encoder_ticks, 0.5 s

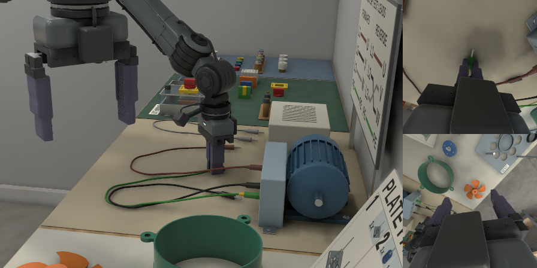R joints -12 -8 13 122 -17 -108 26, 340 -280 302, 0 0 -100, -42 -91 0, 94. L joints -22 4 -2 80 -3 -57 56, 234 256 13, 1 1 -100, 76 -65 0, 11. Torso joints 786. Base. Camera 754 -745 513, -46 82 -35, 87 49 1
1906,1953,2201,3431,1856,818,2346,94,1800,2089,2021,2954,2011,1400,2686,11,786,0,0,2048

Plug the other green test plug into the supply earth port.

1906,1953,2201,3430,1856,819,2346,94,1767,2097,2021,3039,1994,1349,2707,0,787,0,0,2048
